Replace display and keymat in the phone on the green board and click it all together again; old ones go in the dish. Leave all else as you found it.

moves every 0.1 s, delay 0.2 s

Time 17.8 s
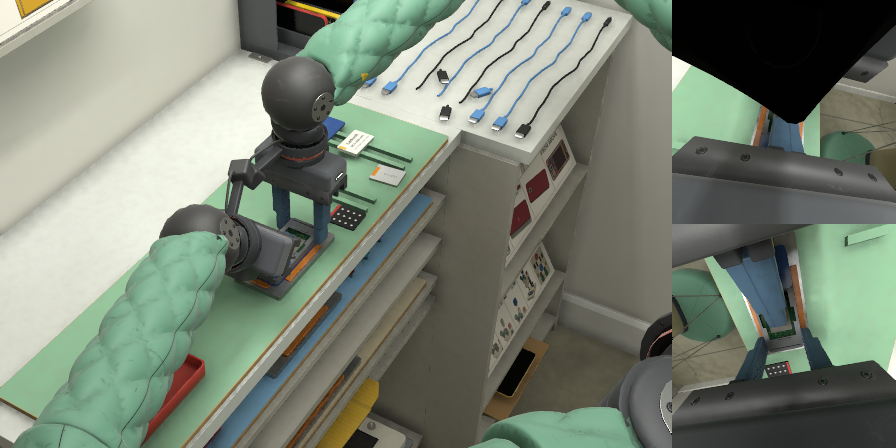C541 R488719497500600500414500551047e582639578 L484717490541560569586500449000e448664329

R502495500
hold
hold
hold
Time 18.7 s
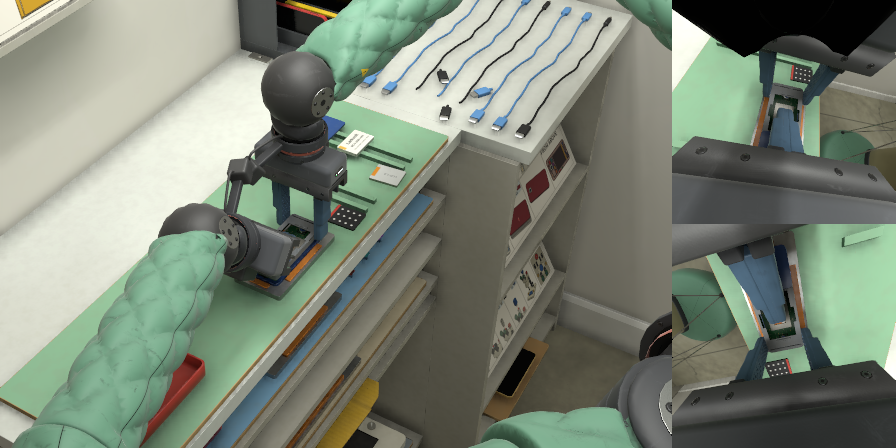C541 R488718497500600500414500551047e583639578 L484716490541561568586500449000e449664328

R501488508 L500484495498500501540e501493500
R499489522e507501505 L502494501489500506540
R499493536e512504509 L502500501479500512540
R498496547500500500500e516508513 L501502500473500516540
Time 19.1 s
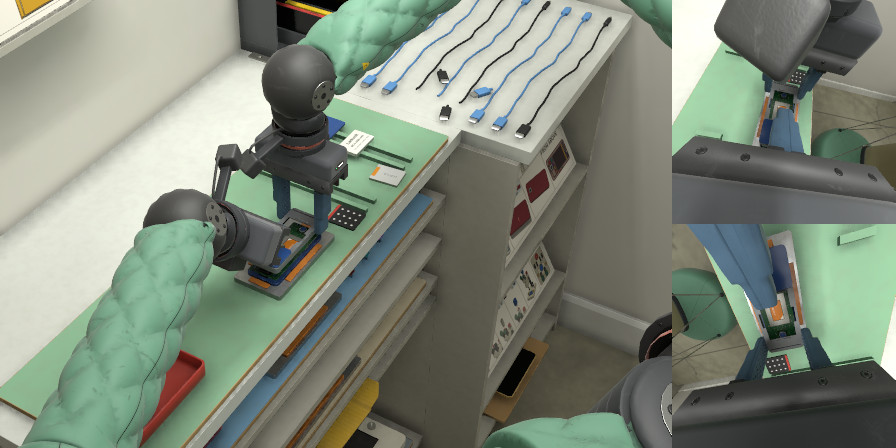C541 R488715499500600500414500551047e585638578 L481708485540562568586500449000e451662323

R498499550e516511513 L500502499472500517531
R498499551e516510512 L499501498472500517500
R498499550e515510511 L499501496472500517500
R498500550e514510510 L499499496472500517500
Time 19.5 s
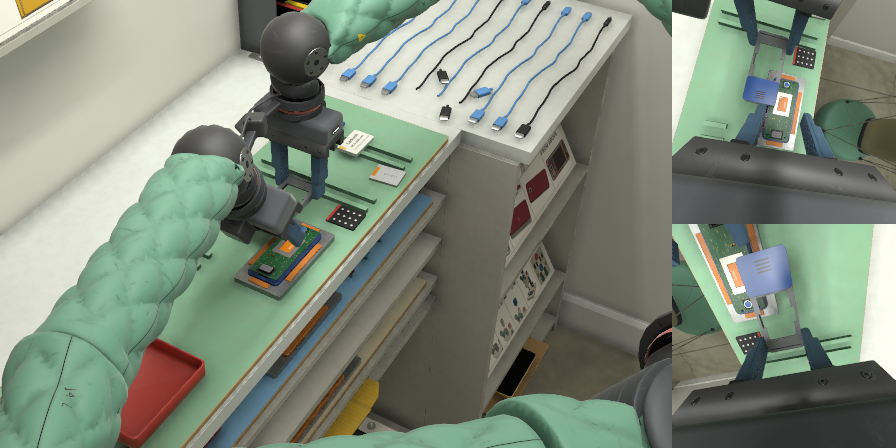C541 R487714516500600500414500551047e593639584 L481709486526587543586500449050e448645338

R498501548 L499499497474500516500
R499509538 L500504498483500510500
R500517524 L501510499493500504500
R499516510 L500513498
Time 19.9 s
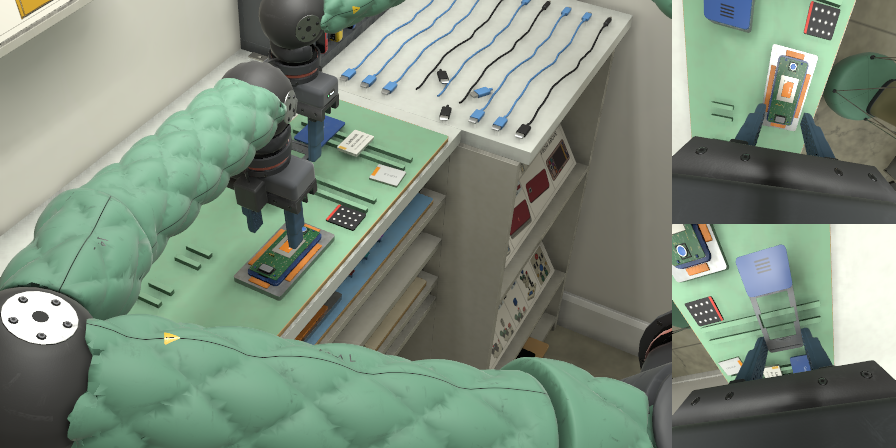C541 R486714535500600500414500551047e600642588 L480709484506599510586500449050e449626361

R500509503500500500510 L501512499
R501503500 L502506500
hold
R502499500
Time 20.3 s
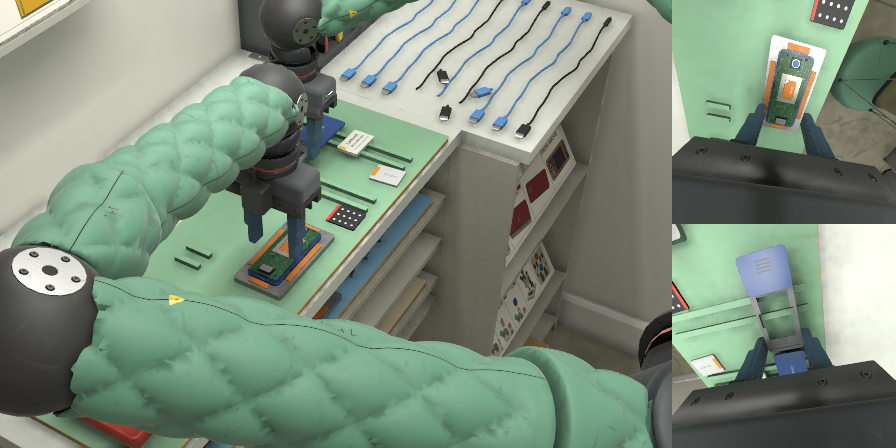C541 R485720544500600500414500551047e601646590 L480714484500600500586500449050e449626366

hold
L501499500
hold
hold
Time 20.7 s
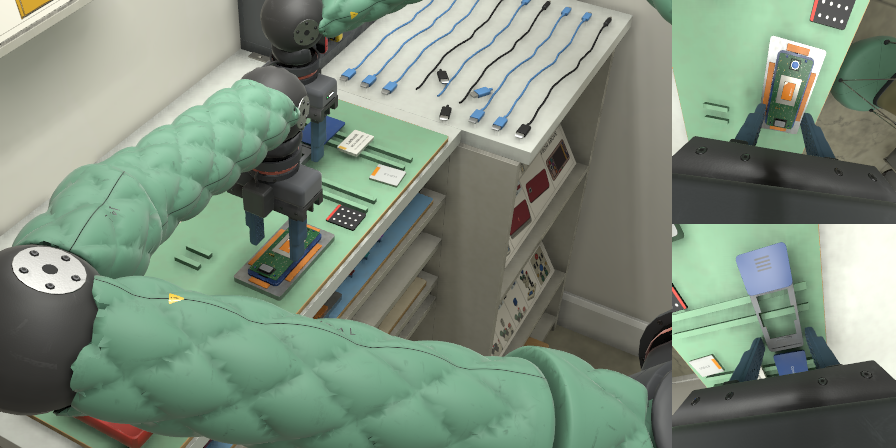C541 R485721544500600500414500551057e602646590 L480715484500600500586500449050e449626366

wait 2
L501502500
L501506500
L501508500
L501508500
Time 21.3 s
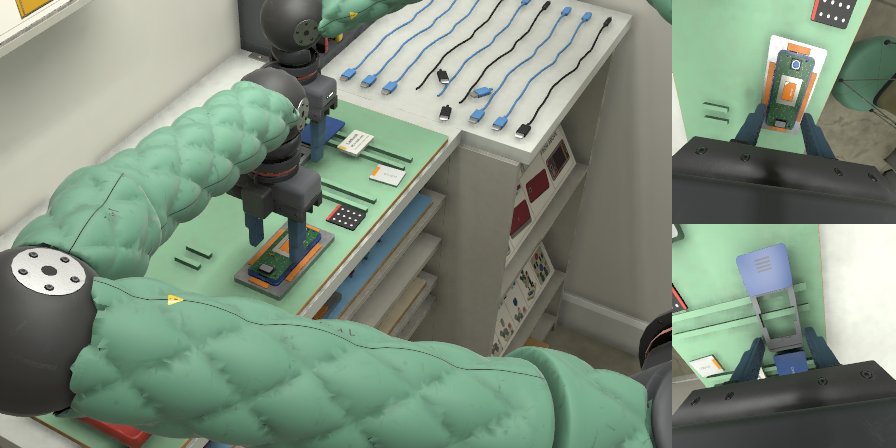C541 R485721544500600500414500551057e602646590 L480716484500600500586500449050e449627366

L501506500
L502504500
hold
hold
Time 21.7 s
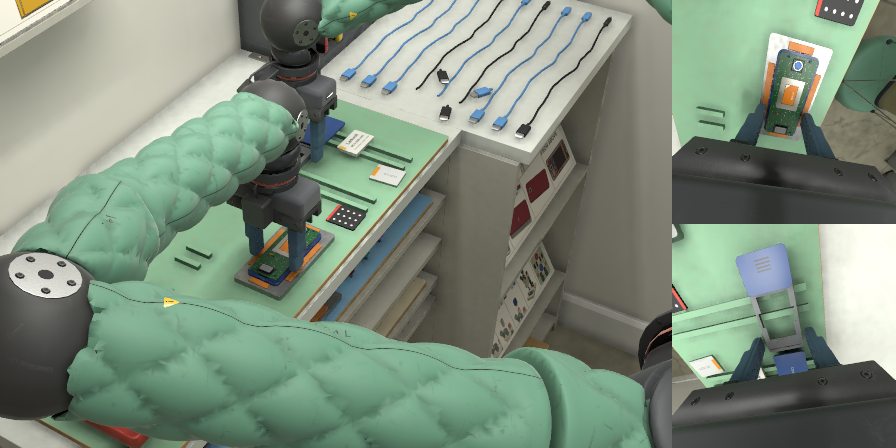C541 R485721544500600500414500551057e602646590 L480719484500600500586500449050e448628367

L501499500500500500483
hold
hold
hold
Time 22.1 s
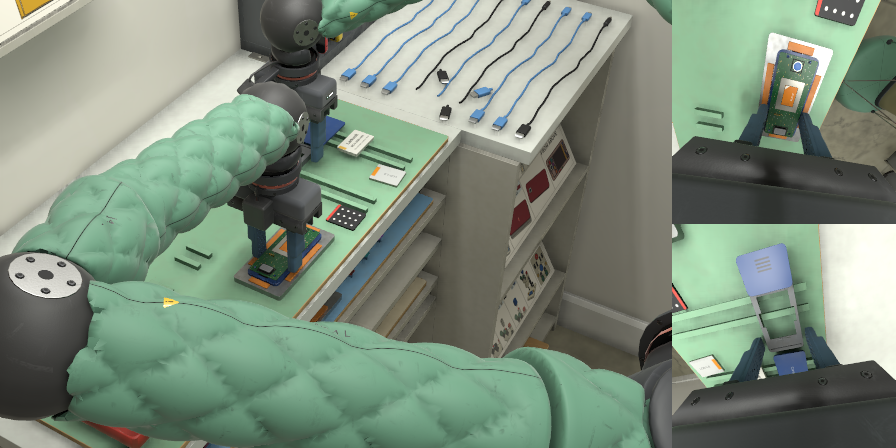C541 R485721544500600500414500551057e602646590 L480720484500600500586500449041e448629367

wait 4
L501499499
hold
hold
hold
R501489500 L501491500e501496504
R501480500 L499483499
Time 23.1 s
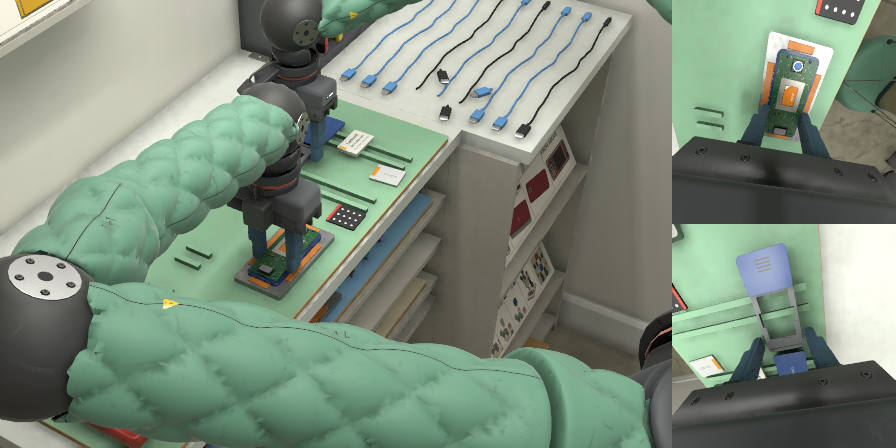C541 R485721544500600500414500551057e602646590 L480720484500600500586500449041e448629367

R502478500 L487482496
R502484500 L473487493
R501491500 L459493491
L452497489e498512483
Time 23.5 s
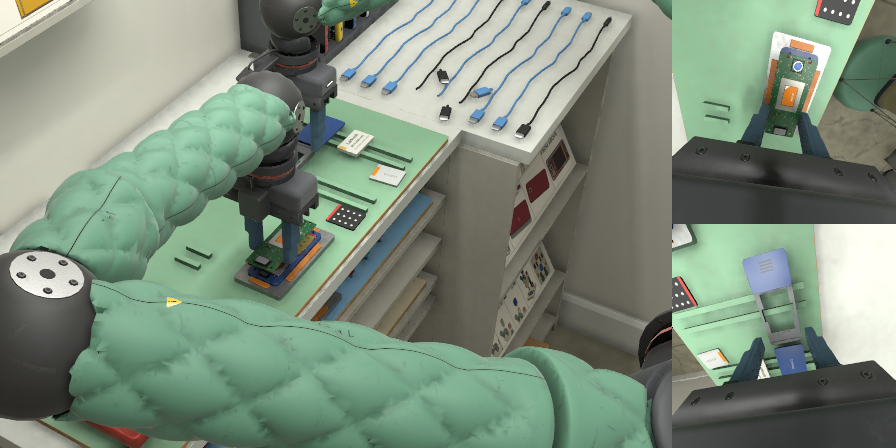C541 R485715544500600500414500551057e602643590 L478715483500600500586500449041e449627365

L447499488e498512484
L449501488500501501500e498512488
L458511490e496514494
L471520493
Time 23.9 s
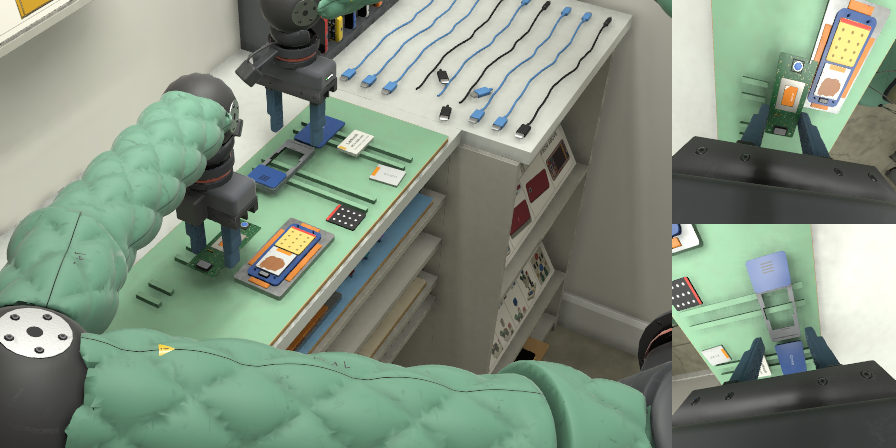C541 R485713544500600500414500551057e603643590 L459714479501600500586499449041e448632356

L485519496
R501499500 L496512499500500501511
L501504500
hold
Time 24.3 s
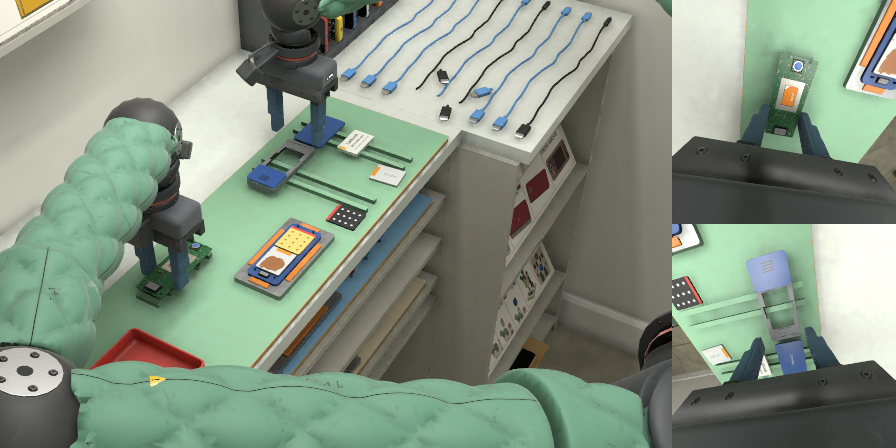C541 R485713544500600500414500551057e603643590 L445721476501600500586499449041e447637352

hold
hold
hold
R501495500 L501489500
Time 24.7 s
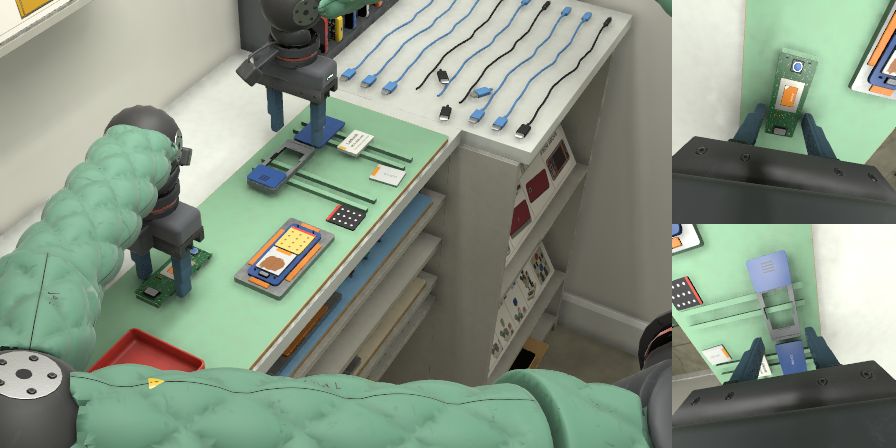C541 R485713544500600500414500551057e603643590 L445722476500600500586500449052e447637352

R501491498500500500488 L501480500
R502493486 L500476497e502493501
R502498472 L499480494
R502501460e480498490 L496487491
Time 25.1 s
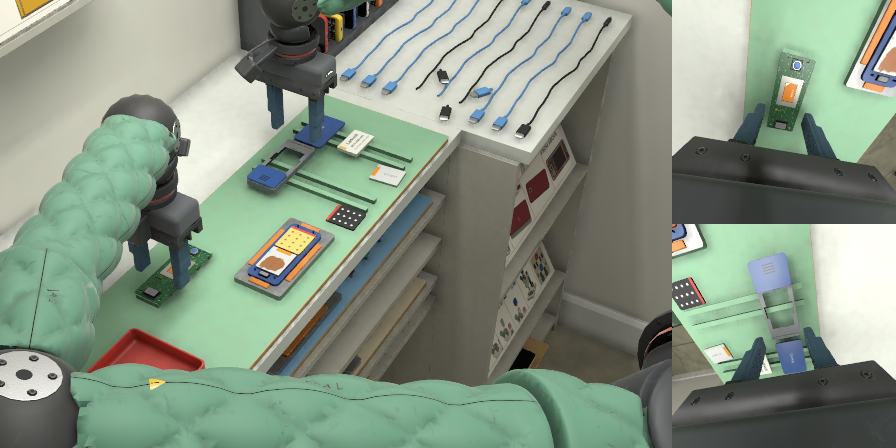C541 R485711543500600500414501551045e603642589 L445717475500600500586500449052e447637351

R502501455 L494495488
R502501451 L496498491
R502501450
R503501450
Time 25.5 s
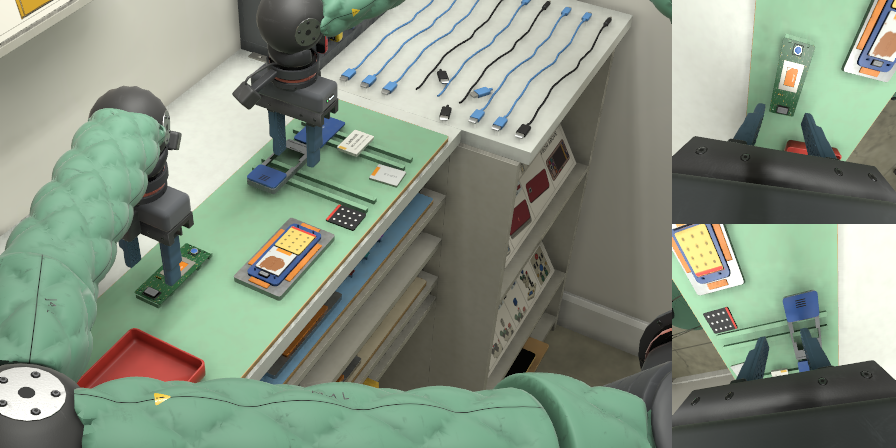C541 R485712526501600500414500551045e597640586 L442713471500600500586500449052e449636347

R503501451e473497483
R503501453 L501499500
R502502459
R502505470
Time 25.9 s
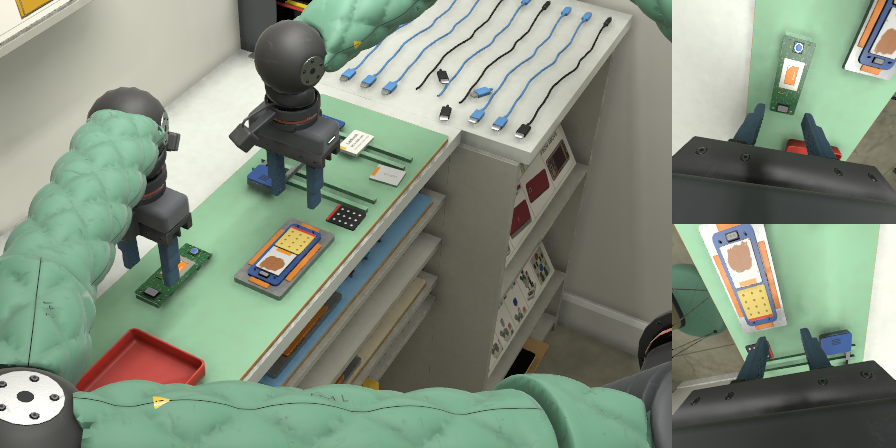C541 R486713506500600500414500551045e588637580 L442713471500600500586500449052e449636347

R502507483
R502505493
hold
hold
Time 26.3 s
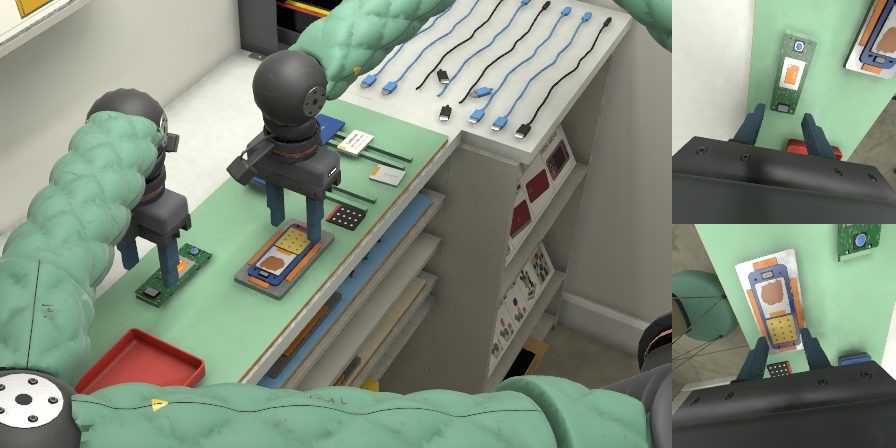C541 R486716494501600500414501551045e581637575 L442713471500600500586500449052e449636347

R501498499
hold
hold
R501495501 L501494500
R503491502500499501509 L504491501500500500491
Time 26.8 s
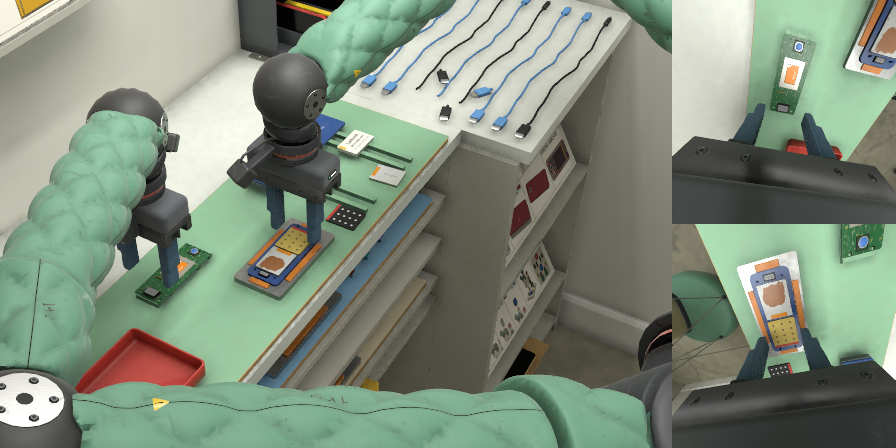C541 R486716494500600500414501551045e580637575 L442713471500600500586500449052e449636347

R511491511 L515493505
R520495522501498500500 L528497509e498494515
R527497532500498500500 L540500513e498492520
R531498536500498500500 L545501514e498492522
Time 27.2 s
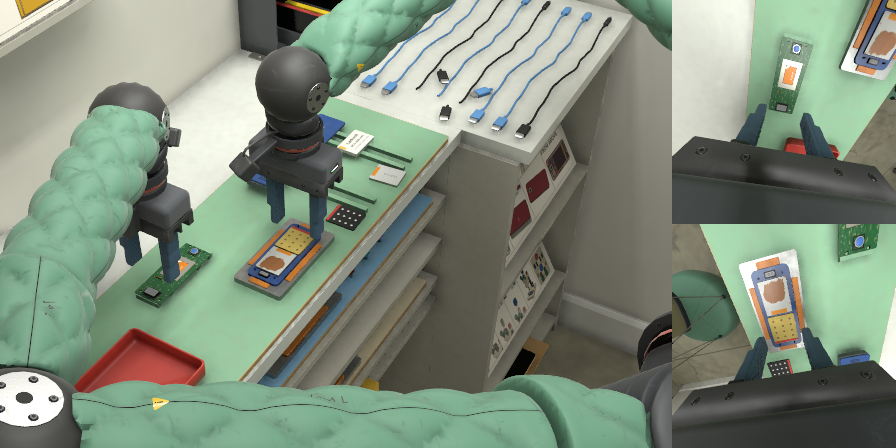C541 R487714496500600500414500551055e583636577 L444712472500600500586500449043e449635347

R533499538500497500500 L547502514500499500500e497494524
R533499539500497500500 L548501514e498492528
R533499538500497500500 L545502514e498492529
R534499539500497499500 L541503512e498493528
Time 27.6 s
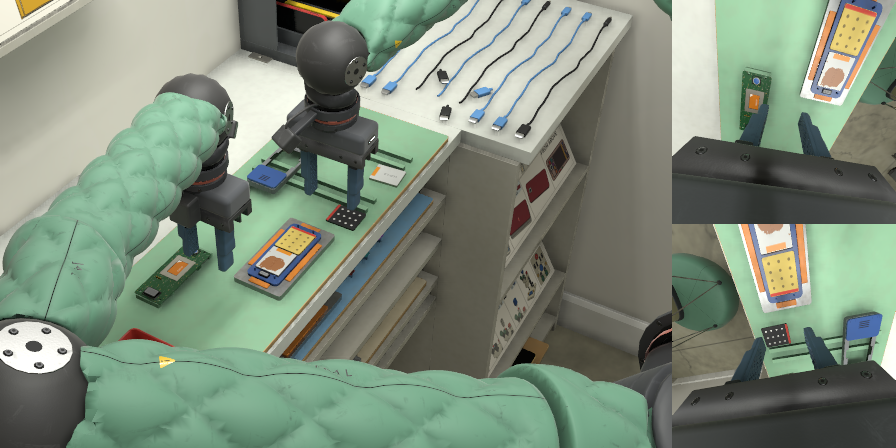C541 R500714510500600500412500547054e599637586 L462713478499600500586500449043e449631355

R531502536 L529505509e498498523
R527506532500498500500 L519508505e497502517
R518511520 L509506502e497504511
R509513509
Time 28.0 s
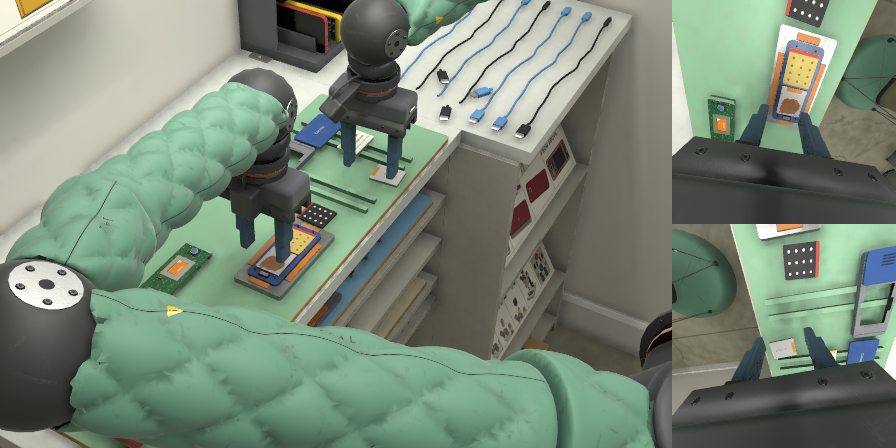C541 R513714526500600500410500544054e618640594 L478714483499600500586500449043e449627364

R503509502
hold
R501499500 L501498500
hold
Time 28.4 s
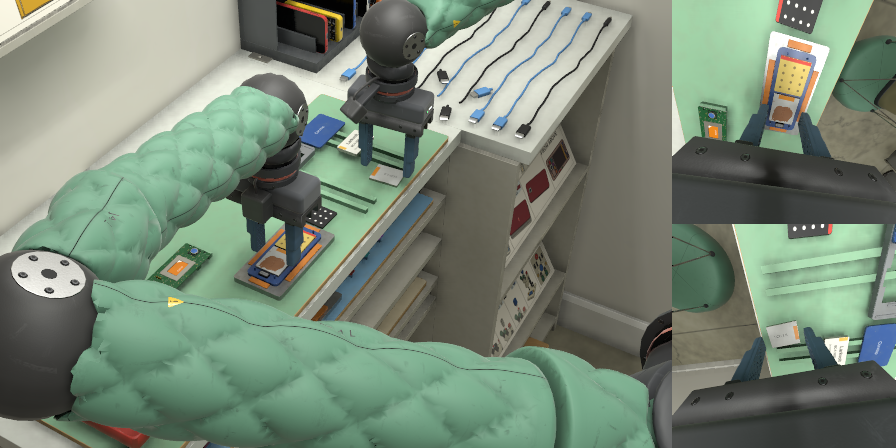C541 R518719532500600500410500543054e624643597 L480716483500600500586500449043e448627366

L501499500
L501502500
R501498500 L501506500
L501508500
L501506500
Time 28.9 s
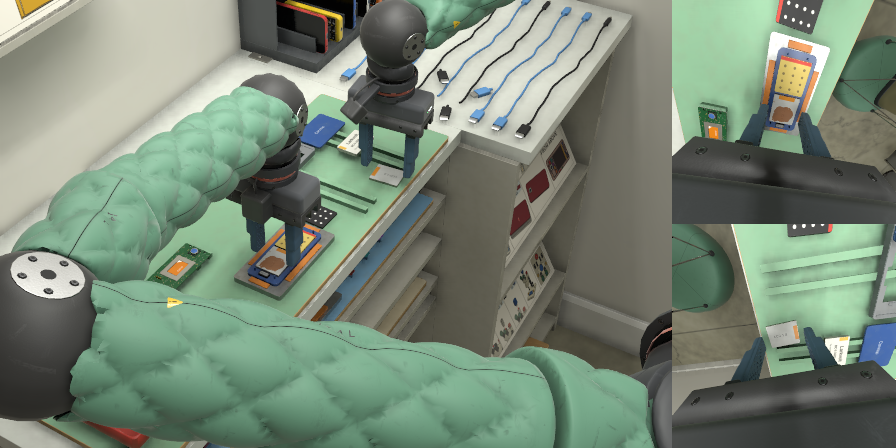C541 R518719532500600500410500543054e624643597 L480717483500600500586500449043e448627366

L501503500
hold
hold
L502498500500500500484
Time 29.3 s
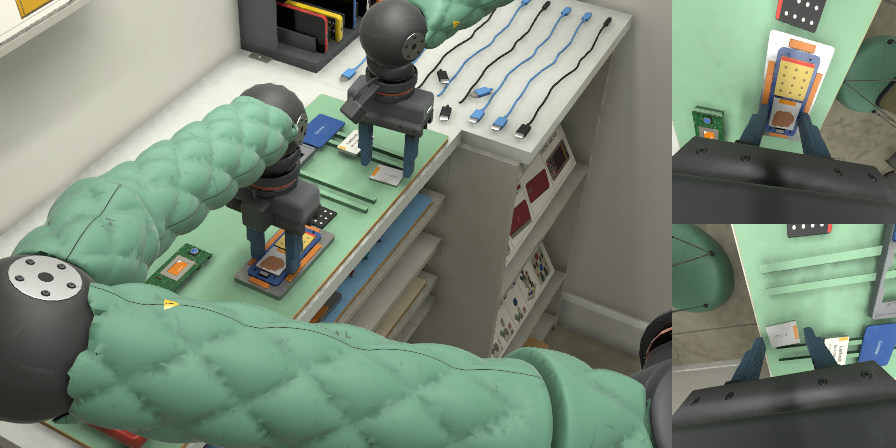C541 R518719532500600500410500543054e624643597 L480720484500600500586500449043e448629367

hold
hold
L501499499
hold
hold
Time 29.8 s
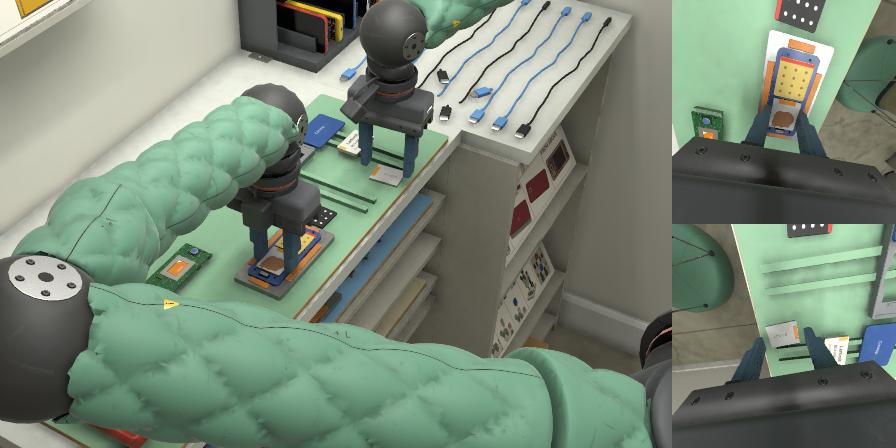C541 R518719532500600500410500543054e624643597 L480720484500600500586500449035e448629367

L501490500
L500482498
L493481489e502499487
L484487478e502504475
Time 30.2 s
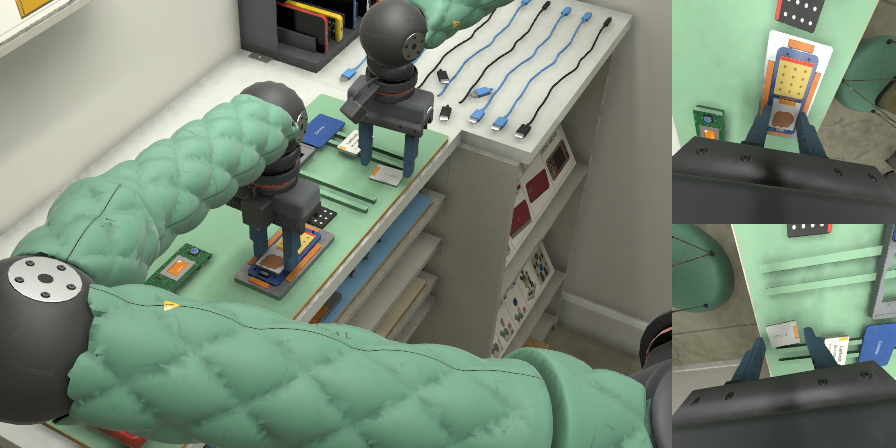C541 R518719532500600500410500543054e624643597 L480718483500600500586500449035e448629366

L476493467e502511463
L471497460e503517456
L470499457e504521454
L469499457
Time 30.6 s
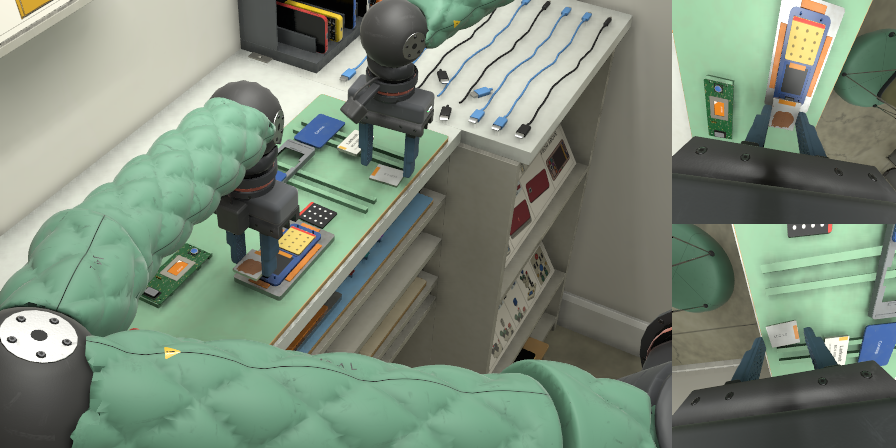C541 R518719532500600500410500543054e624643597 L472713473500600500586500449035e449630354

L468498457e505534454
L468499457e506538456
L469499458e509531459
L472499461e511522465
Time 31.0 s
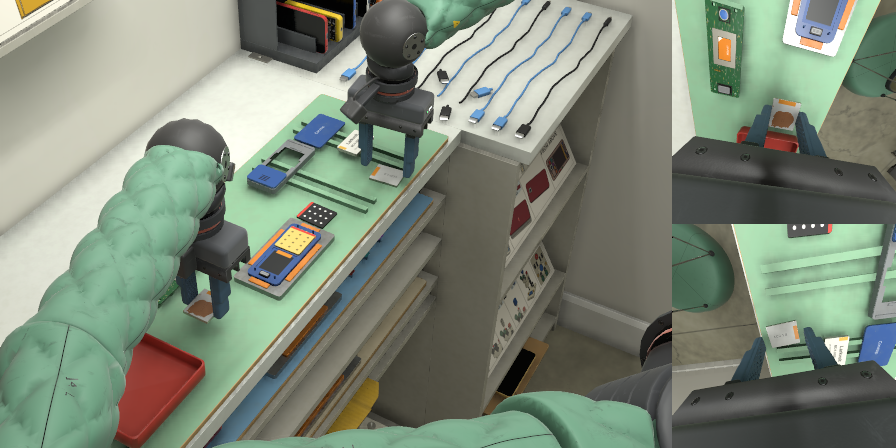C541 R518719532500600500410500543054e624643597 L459714455500600500586500449035e452641332

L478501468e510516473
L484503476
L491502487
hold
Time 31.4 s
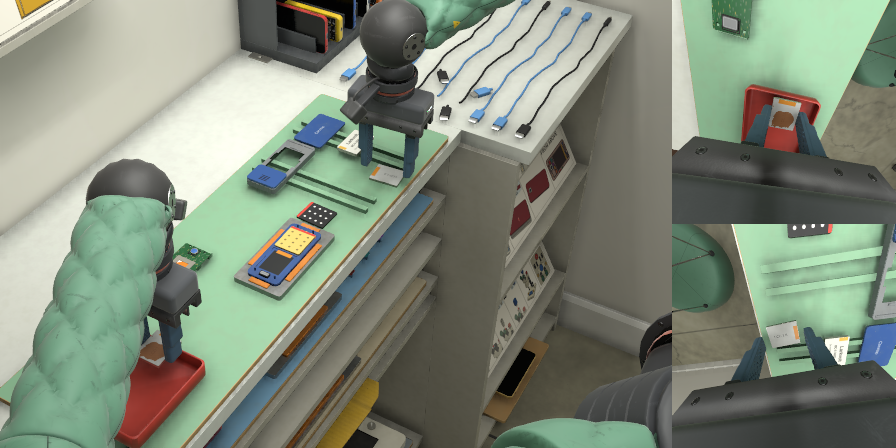C541 R518719532500600500410500543054e625644597 L447714440500600500586500449035e457652315

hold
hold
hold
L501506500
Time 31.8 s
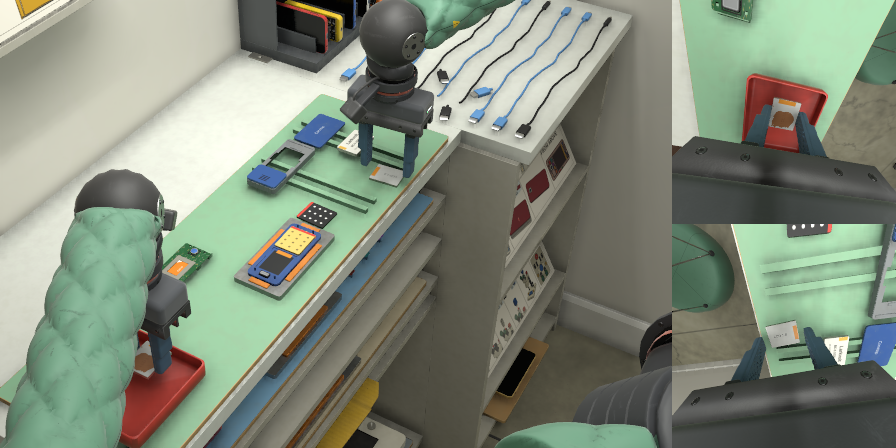C541 R518719532500600500410500543054e625644597 L446715438500600500586500449035e458654312

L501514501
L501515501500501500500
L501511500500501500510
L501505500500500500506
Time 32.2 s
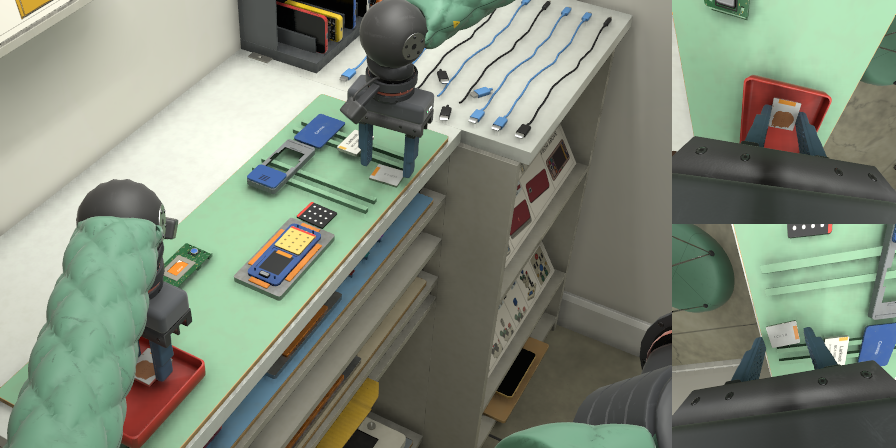C541 R518719532500600500410500543054e624644597 L446719438500600500586500449035e458655312

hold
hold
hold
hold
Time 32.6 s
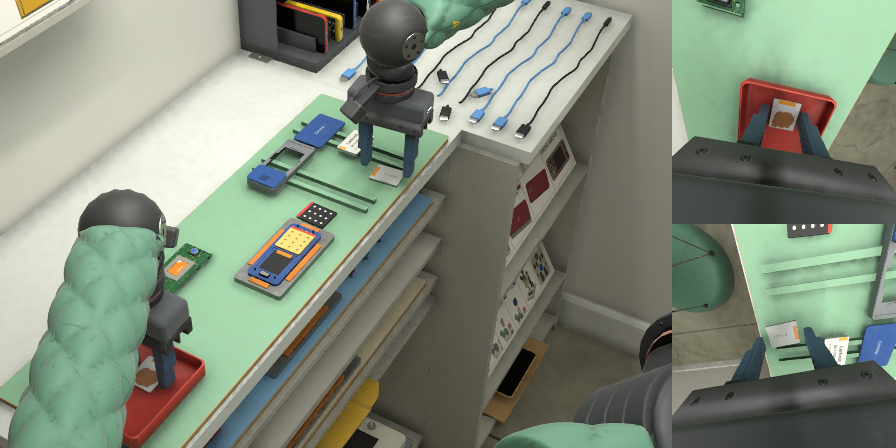C541 R518719532500600500410500543054e625644597 L445722438500600500586500449041e458656313

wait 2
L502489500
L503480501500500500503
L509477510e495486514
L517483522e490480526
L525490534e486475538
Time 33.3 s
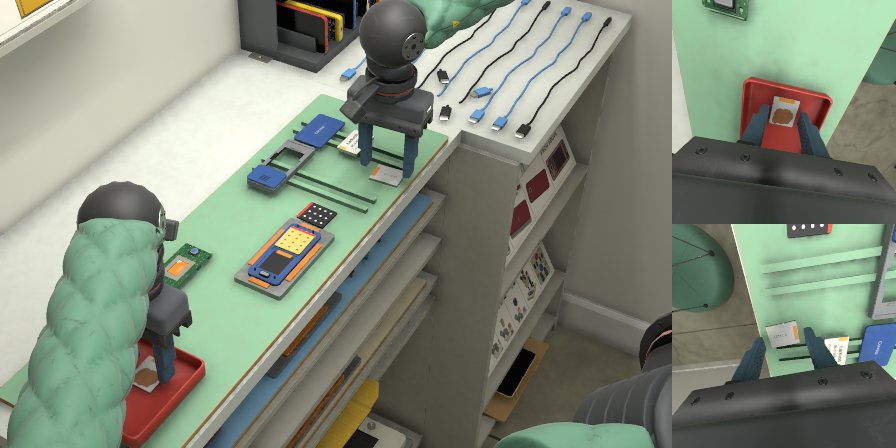C541 R518719532500600500410500543054e625644597 L446718438500600500586500449044e458655312

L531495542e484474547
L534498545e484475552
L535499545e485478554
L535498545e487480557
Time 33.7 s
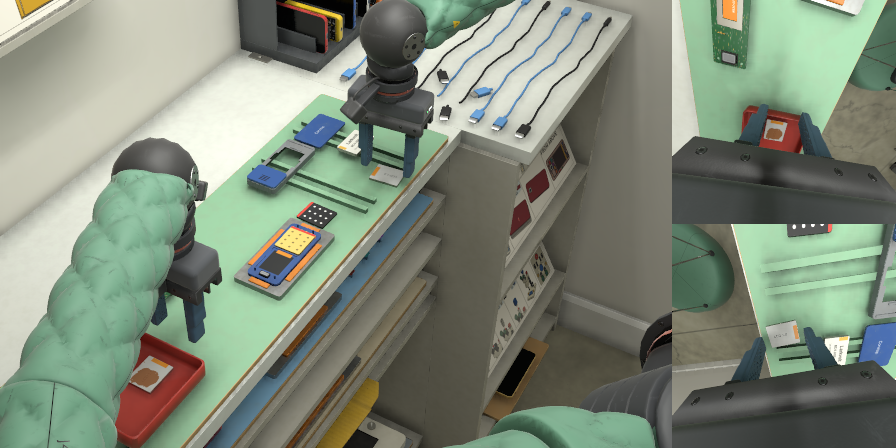C541 R518719532500600500410500543054e625644597 L455714451500600500586500449044e453646326

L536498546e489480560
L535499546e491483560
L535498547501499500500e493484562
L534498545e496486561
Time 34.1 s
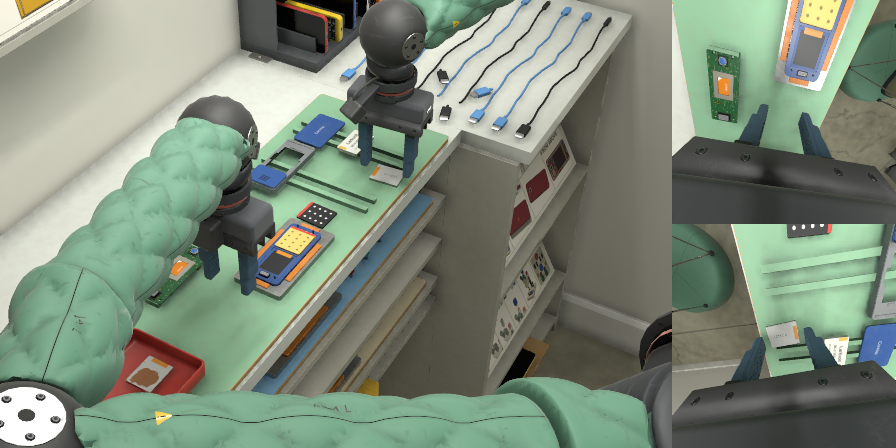C541 R518719532500600500410500543054e624644597 L469714470500600499586500449044e449636348

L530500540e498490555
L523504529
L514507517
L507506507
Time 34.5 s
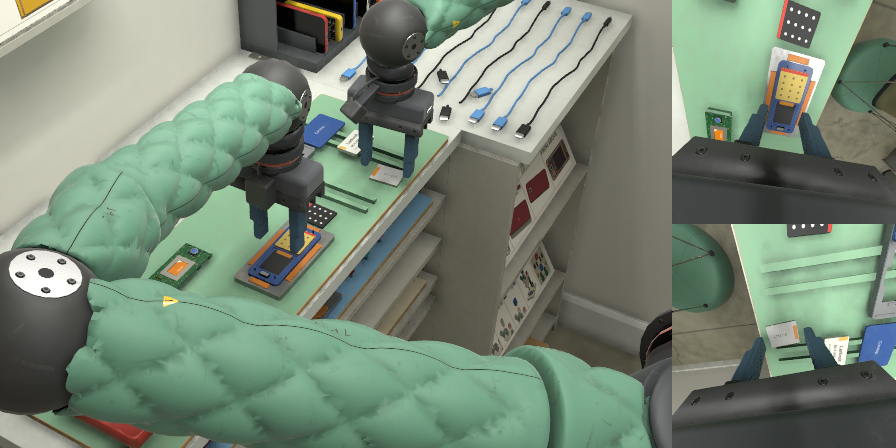C541 R518719532500600500410500543054e624643597 L482714489500600500586500450044e447629371

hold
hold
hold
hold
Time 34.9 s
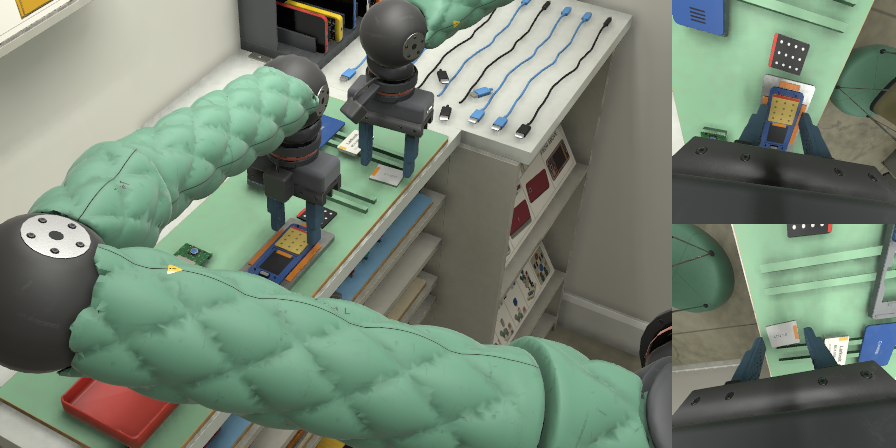C541 R518719532500600500410500543054e624643597 L486716494500600500586500450044e447629378

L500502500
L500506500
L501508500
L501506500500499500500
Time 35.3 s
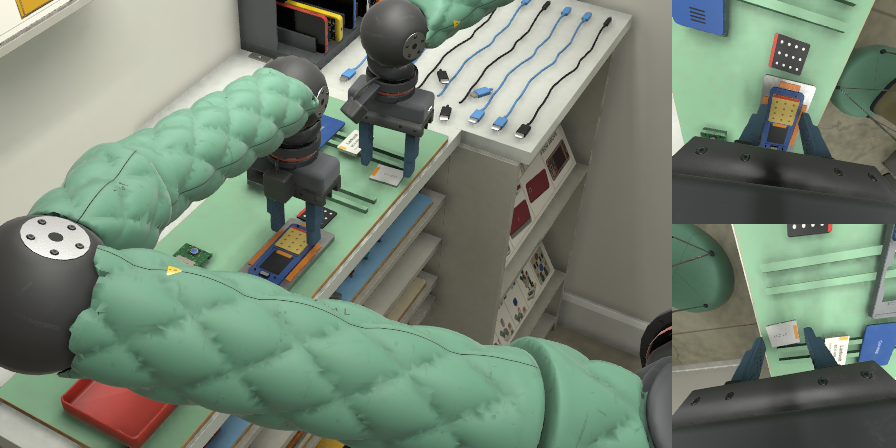C541 R518719532500600500410500543054e624643597 L486717494500600500586500450044e447629378

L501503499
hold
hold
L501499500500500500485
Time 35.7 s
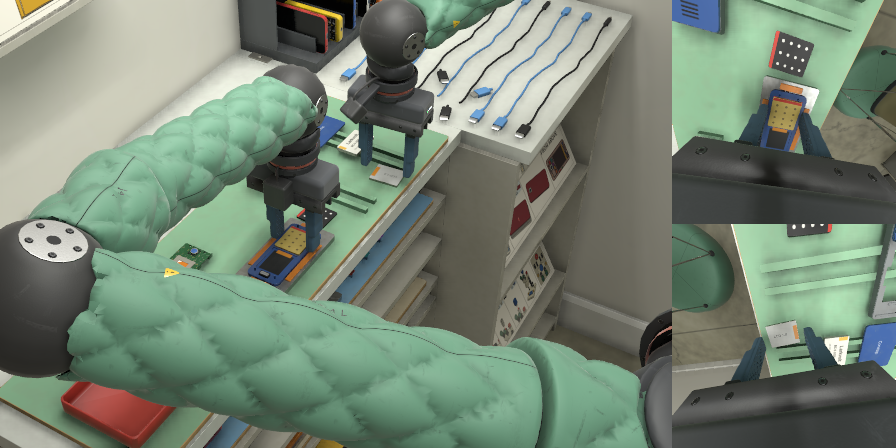C541 R518719532500600500410500543054e624643597 L486720494500600500587500450044e446631378

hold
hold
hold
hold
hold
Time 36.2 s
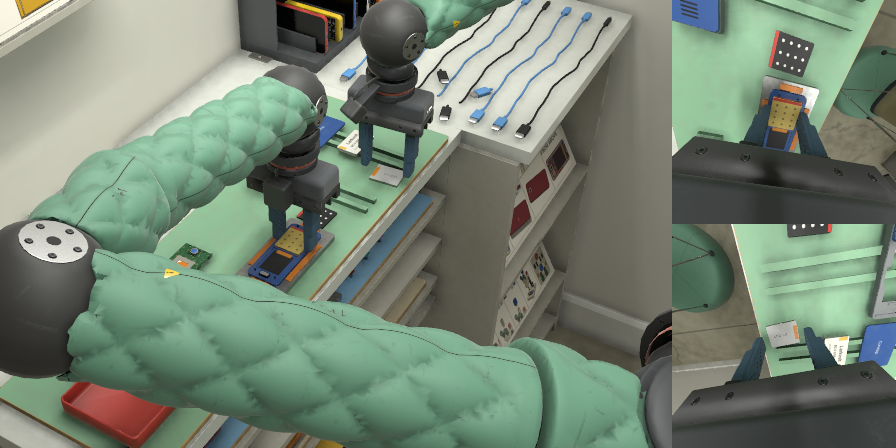C541 R518719532500600500410500543054e624643597 L486720494500600500587500450037e446631378

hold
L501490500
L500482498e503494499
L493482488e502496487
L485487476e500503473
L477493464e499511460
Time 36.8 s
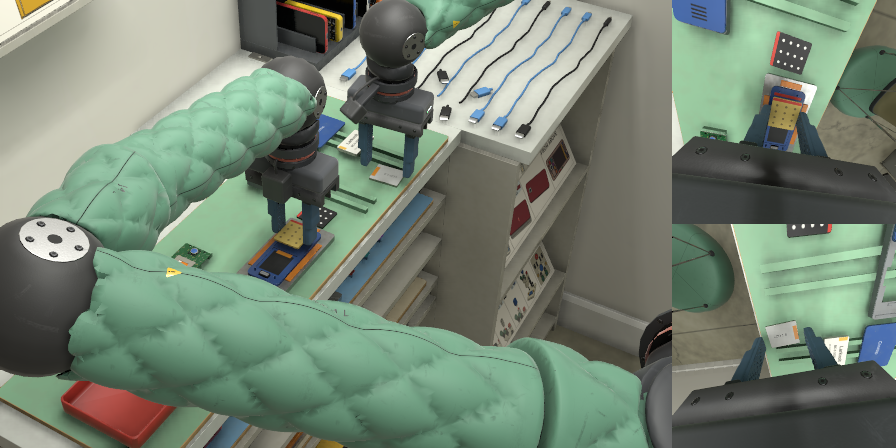C541 R518719532500600500410500543054e624643597 L485716493500600500587500450037e447629377

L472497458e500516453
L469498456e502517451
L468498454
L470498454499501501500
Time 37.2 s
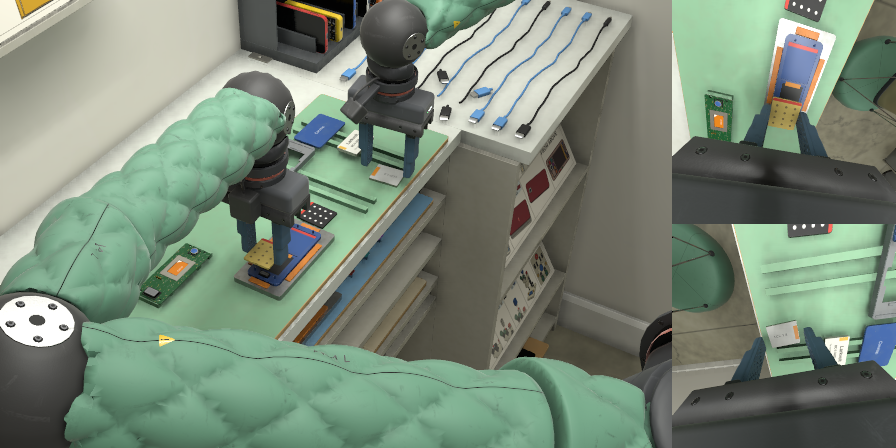C541 R518719532500600500410500543054e624644597 L475714478501600501587500450037e447632360

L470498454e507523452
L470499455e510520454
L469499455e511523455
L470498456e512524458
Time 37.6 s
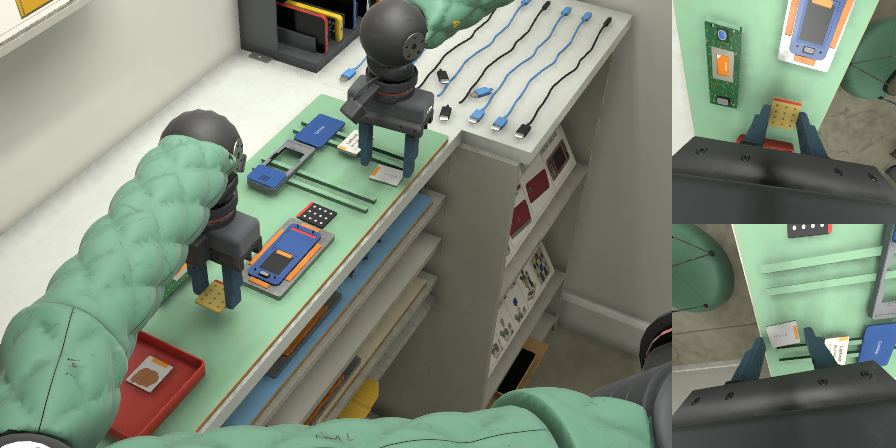C541 R518719532500600500410500543054e624643597 L462713459500600500586500450037e450641337

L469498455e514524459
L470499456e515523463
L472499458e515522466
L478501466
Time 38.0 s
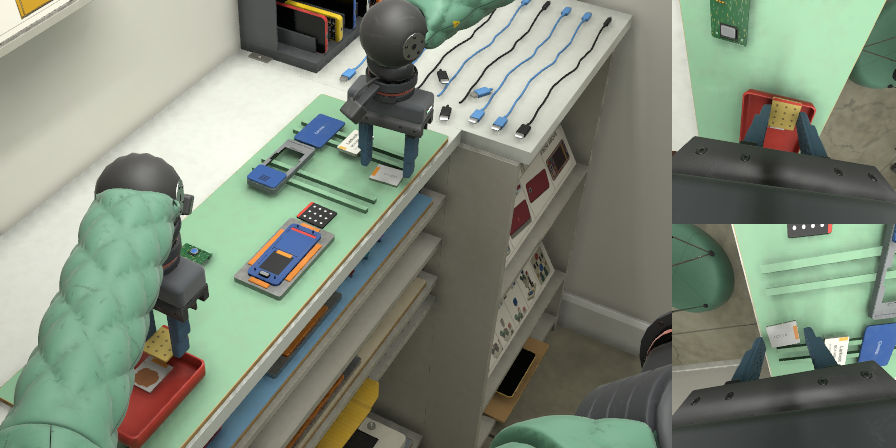C541 R518719532500600500410500543054e624644597 L448714440500600500586500450037e457651316

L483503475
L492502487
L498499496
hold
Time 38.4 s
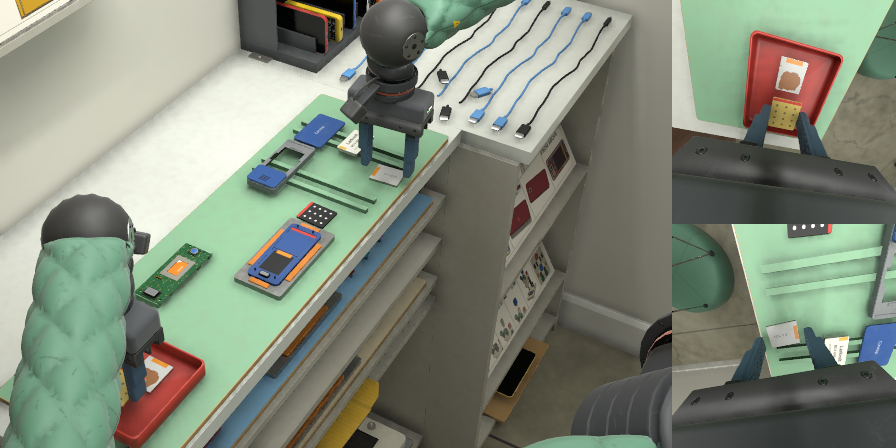C541 R518719532500600500410500543054e625644597 L439715427500600500586500450037e463660303

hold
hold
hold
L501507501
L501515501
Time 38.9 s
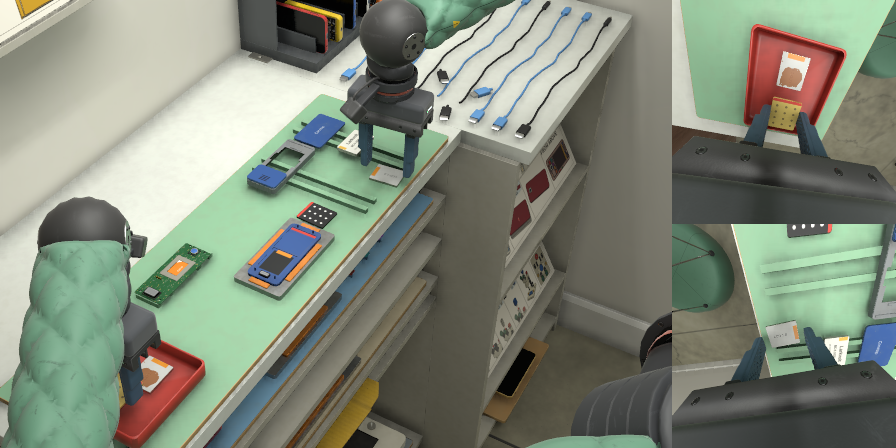C541 R518719532500600500410500543054e625644597 L439715426500600500586500450037e463661303

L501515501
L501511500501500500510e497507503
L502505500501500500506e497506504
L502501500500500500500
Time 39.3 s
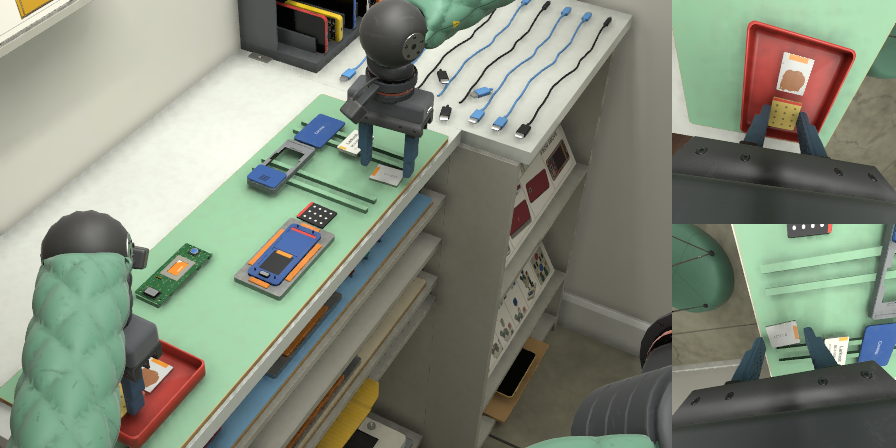C541 R518719532500600500410500543054e624644597 L439720427500600500586500450037e463662303

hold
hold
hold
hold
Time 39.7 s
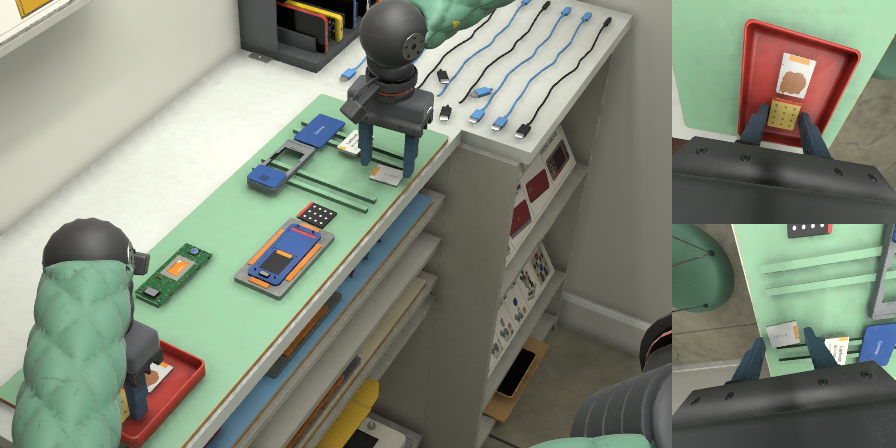C541 R518719532500600500410500543054e625644597 L439722427500600500586500450043e463664303

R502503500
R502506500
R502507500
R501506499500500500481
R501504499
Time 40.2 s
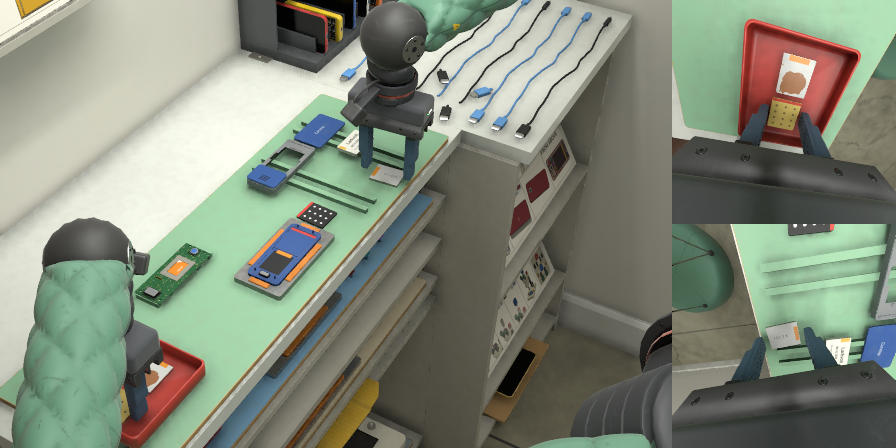C541 R518721532500600500410500543054e625645597 L439722427500600500586500450043e463664303

hold
R502499500
R502498500
R502493500500500500492e496496498
